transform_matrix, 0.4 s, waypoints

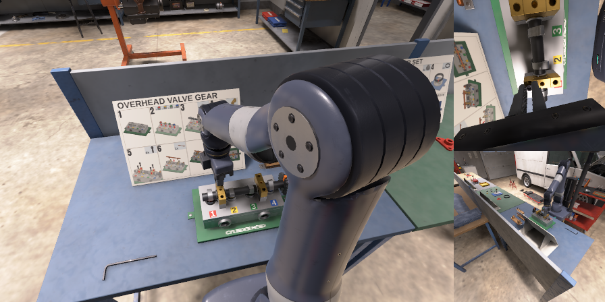R 411 83 139, 0 0 -100, -99 -16 0, 12. Base. Head -11 46. Camera 19 138 666, 68 -14 -72, -20 -98 0
matrix: 0.156 -0.988 -0.004 0.411 -0.988 -0.156 0.001 0.083 -0.001 0.004 -1.000 0.139; gripper: 0.012
base: 0.000 0.000 0.000
head: -0.200 0.801

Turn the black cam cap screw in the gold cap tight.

matrix: -0.534 -0.845 -0.003 0.411 -0.845 0.534 0.001 0.082 0.001 0.003 -1.000 0.139; gripper: 0.027
